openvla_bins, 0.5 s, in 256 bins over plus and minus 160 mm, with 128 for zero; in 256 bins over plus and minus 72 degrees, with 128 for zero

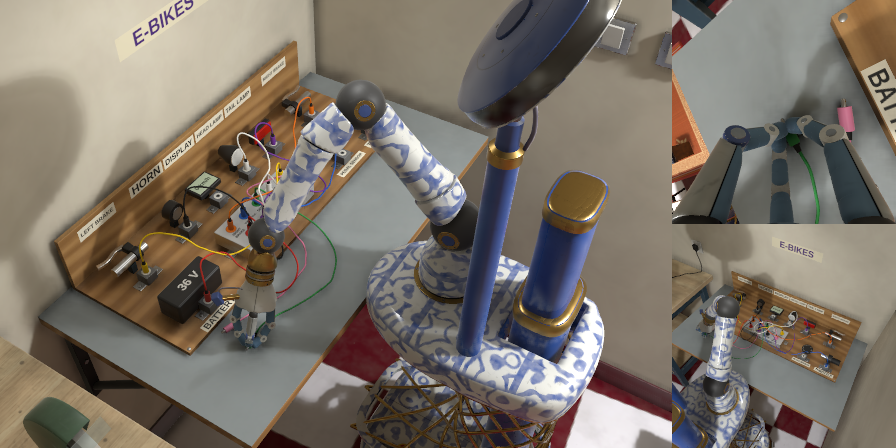R -187 253 1657, -18 91 37, -2 -38 93, 1, tips 0 -3 142, 9 4 145, -11 -1 145. Base. Camera 1387, -1 -69 -72

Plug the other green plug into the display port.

128 128 128 128 128 128 33 128 110 135 149 140 139 108 139 139 128 128 128
